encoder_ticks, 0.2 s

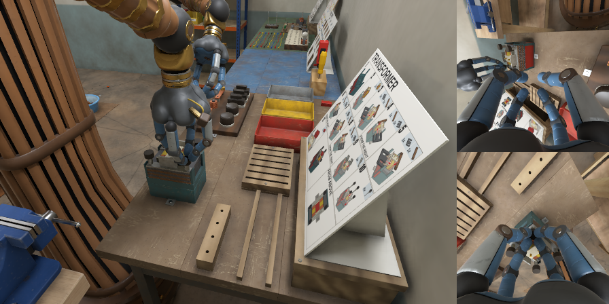R joints 34 98 -119 124 80 -62 -97, 515 -101 157, 0 -1 -100, -99 -12 0, 13, tips 0 -16 178, 17 0 178, 0 17 178, -16 0 177. L joints 89 71 -112 134 92 -54 -2, 441 173 205, 6 -70 -71, -75 44 -50, 35, tips 0 28 179, 27 0 179, 0 -28 179, -28 0 178. Torso joints 472. Base. Camera 788 -573 542, -27 77 -58, 95 32 0
2436,3166,697,3456,2963,1345,948,13,0,-16,178,17,0,178,0,17,178,-16,0,177,3062,2857,772,3574,3097,1437,2026,35,0,28,179,27,0,179,0,-28,179,-28,0,178,472,0,0,2048

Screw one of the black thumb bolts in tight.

2447,3148,709,3458,2948,1327,1192,0,0,-13,176,11,0,175,0,10,174,-12,0,175,3061,2858,774,3575,3099,1436,2028,36,0,27,179,28,0,179,0,-28,179,-27,0,179,470,0,0,2048
